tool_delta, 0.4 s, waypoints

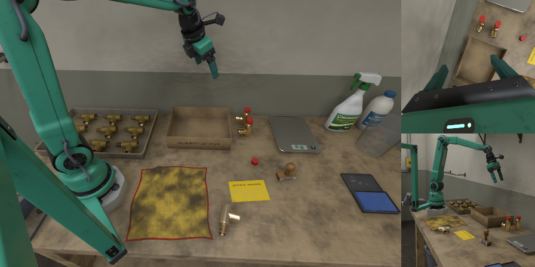R 21 294 638, 30 91 27, 52 8 -85, 99. Camera 590, 0 70 72, 100 0 0

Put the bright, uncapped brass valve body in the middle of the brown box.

R422627511489515526500
